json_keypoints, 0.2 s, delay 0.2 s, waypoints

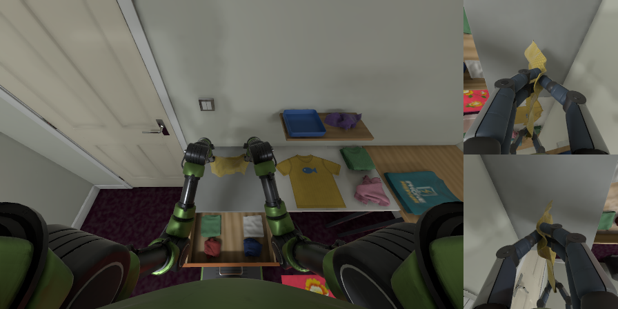R 562 -84 1093, 24 13 -96, -97 8 -23, 0, tips 0 -5 147, 12 7 148, -12 6 147. L 559 106 1091, 25 -12 -96, 97 10 23, 0, tips 0 5 146, 12 -8 148, -12 -5 147. Base. Head 0 55. Camera 106 0 1760, 57 0 -82, 0 -100 0
{"right": {"points": [533.2, -99.9, 1208.2, 571.7, -84.9, 1095.1, 552.3, -83.4, 1090.5], "thumb": [0.0, -4.9, 146.7], "index": [11.5, 6.8, 148.4], "middle": [-11.5, 6.3, 147.4]}, "left": {"points": [529.7, 121.2, 1206.4, 568.8, 107.5, 1093.3, 549.5, 105.5, 1088.7], "thumb": [0.0, 5.1, 146.2], "index": [11.5, -7.8, 148.4], "middle": [-11.5, -5.2, 146.9]}, "base": [0.0, 0.0, 0.000], "head": [-0.001, 0.959]}

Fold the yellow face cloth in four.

{"right": {"points": [528.4, -101.0, 1208.5, 566.9, -86.0, 1095.4, 547.3, -84.4, 1090.7], "thumb": [0.0, 11.2, 138.6], "index": [11.5, -5.8, 142.7], "middle": [-11.5, -5.2, 142.1]}, "left": {"points": [523.8, 121.7, 1206.6, 563.5, 107.6, 1093.7, 543.3, 105.5, 1088.8], "thumb": [0.0, -10.2, 138.3], "index": [11.5, 6.8, 142.0], "middle": [-11.5, 5.2, 141.8]}, "base": [-0.5, 0.0, 0.000]}
